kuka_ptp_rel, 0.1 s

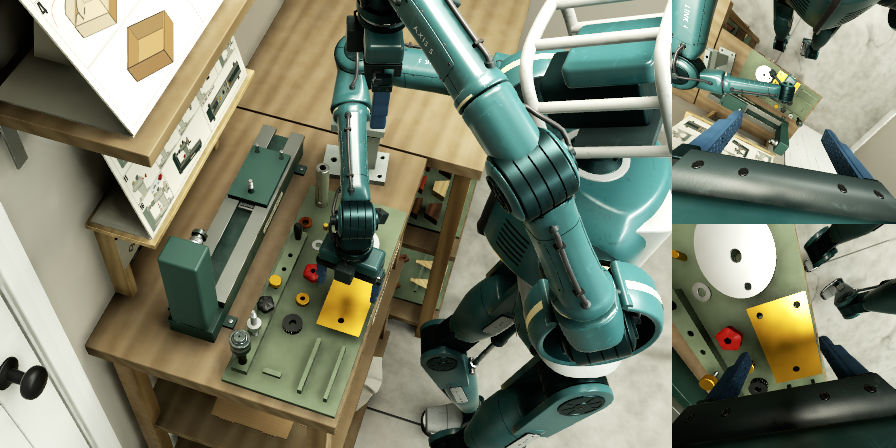R joints 87 21 -108 110 79 -73 25, 362 -38 64, 1 0 -100, -92 40 -1, 94. L joints 153 -5 -112 55 155 -109 58, 349 -48 563, 0 0 -100, 0 100 0, 110. Torso joints 452. Base. Camera 456 743 1324, -5 -59 -80, -100 3 4

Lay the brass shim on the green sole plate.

R: PTP_REL {A1 -0.04, A2 -0.29, A3 0.03, A4 -0.23, A5 0.18, A6 -0.08, A7 -0.44}
L: PTP_REL {A1 0.01, A2 0.06, A3 0.00, A4 0.07, A5 0.00, A6 0.02, A7 0.00}
